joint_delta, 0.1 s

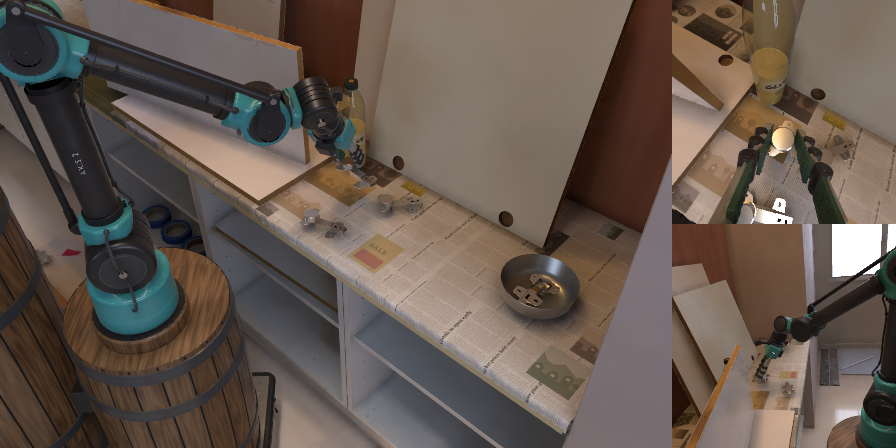R joints -19 -3 123 25 67 -50, 658 218 107, 24 50 -84, 90 -44 -1, 33. Camera 658 -959 948, -2 75 -66, 100 0 -4

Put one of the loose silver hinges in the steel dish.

R523493481467465576490
